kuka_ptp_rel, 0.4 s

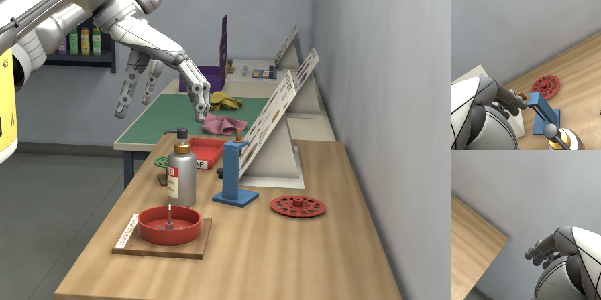R joints 61 85 -20 111 -96 94 -140, 524 -331 362, 0 0 -100, 100 1 0, 104, tips 9 -10 133, 25 112 135, 7 113 135, -11 113 131. L joints 107 84 -85 134 -101 75 -96, 470 211 261, 1 -5 -100, -99 -11 0, 104, tips 9 10 133, 25 -112 135, 7 -112 135, -11 -113 132. Torso joints 705. Base. Camera 655 -1253 577, -3 96 -29, 100 4 3

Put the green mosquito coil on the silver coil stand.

R: PTP_REL {A1 0.01, A2 -0.09, A3 -0.08, A4 -0.12, A5 -0.08, A6 -0.02, A7 -0.08}
L: PTP_REL {A1 -9.51, A2 18.19, A3 -2.71, A4 -0.86, A5 1.80, A6 -16.69, A7 -26.47}
